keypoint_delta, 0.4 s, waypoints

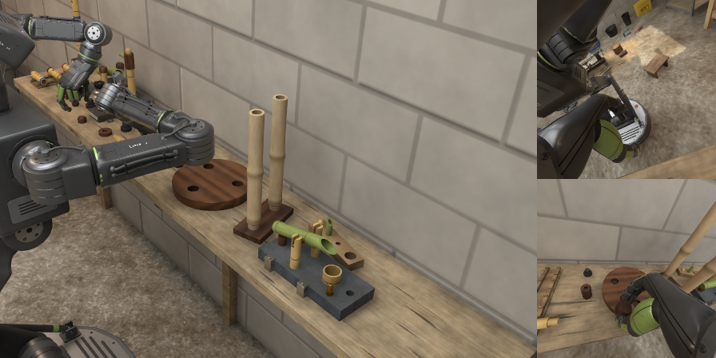R -295 788 1453, -9 91 40, 98 0 21, 25, tips 15 27 124, 24 66 125, 6 67 125, -10 42 56, -22 41 51. L -555 749 1597, 0 99 16, 69 -12 72, 51, tips 15 -14 124, 23 -79 126, 6 -79 126, -9 -40 66, -21 -39 59. Base. Camera 971, 2 53 85, 100 -4 0

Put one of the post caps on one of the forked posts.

R572440376515480541488485523t501515496i499492498m500492497r500500500l500500500 L500500500503499503497500496t500500500i500499500m500500500r500500500l500500499 B500500500
